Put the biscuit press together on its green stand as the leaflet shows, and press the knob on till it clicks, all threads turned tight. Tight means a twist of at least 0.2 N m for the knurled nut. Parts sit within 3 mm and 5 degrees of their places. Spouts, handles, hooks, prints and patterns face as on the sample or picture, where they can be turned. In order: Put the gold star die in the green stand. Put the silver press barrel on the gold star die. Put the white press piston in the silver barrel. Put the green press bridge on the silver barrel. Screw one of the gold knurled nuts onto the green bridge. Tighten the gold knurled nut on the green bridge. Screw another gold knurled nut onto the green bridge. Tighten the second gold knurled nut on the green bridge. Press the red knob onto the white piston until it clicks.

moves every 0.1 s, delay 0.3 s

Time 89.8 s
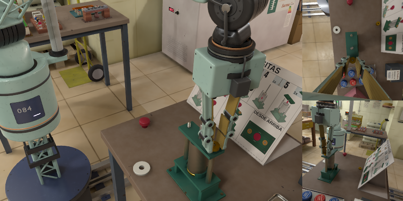C535 R542622373500600500598500518025e452500441

R500500501500539500500
R500500500500539500500
R500500500500538500500
R500500500500538500500
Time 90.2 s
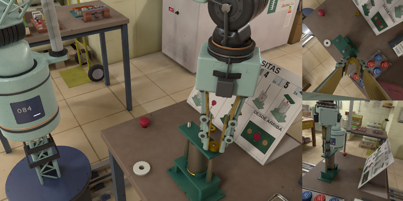C535 R542622373500600500591500459025e452500442

R500500501500539500500
R500500501500539500500
R500500500500539500500
R500500500500539500500
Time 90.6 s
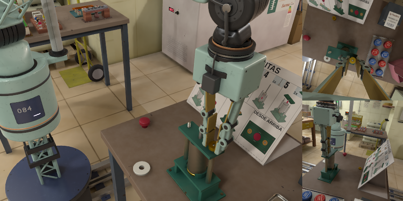C535 R542622373500600500553500415025e453500442

R500500500500539500500
R500500500500539500500
R500500500500534500510
R500500500500519500500
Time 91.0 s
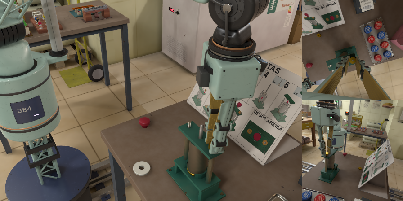C535 R542622373500600500495500400025e453500441

hold
R500500500500500500500
hold
hold
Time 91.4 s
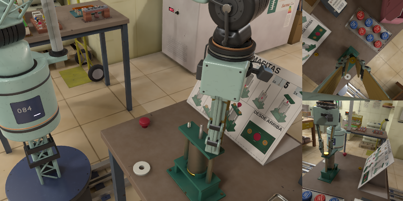C535 R542622373500600500457500410035e453500441

R500500500500483500500
R500500500500466500500
R500500500500460500500
R500500500500460500500
